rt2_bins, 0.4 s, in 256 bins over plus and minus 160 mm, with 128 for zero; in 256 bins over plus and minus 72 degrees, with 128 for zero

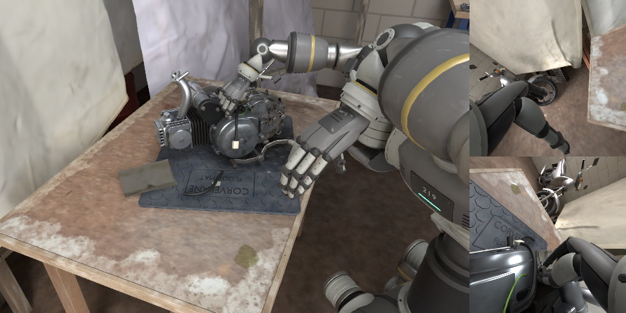R 369 -610 191, 21 -29 -93, 80 60 0, 5, tips 13 27 105, 13 51 106, 6 37 63, -8 34 56, -18 33 50. L 469 -50 392, 0 0 -100, -100 0 0, 81, tips 13 10 103, 18 -89 104, 3 -90 105, -11 -90 102, -24 -88 86. Camera 749 296 739, -32 -74 -59, -92 40 0

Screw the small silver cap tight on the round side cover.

0 128 128 128 128 128 125 255 129 134 127 129 123 127 128 128 126 128 128 126 128 128 127 128 128 128 128 128 128 0 128 128 128 128 128 128 128 128 128 128 128 128 128 128 128
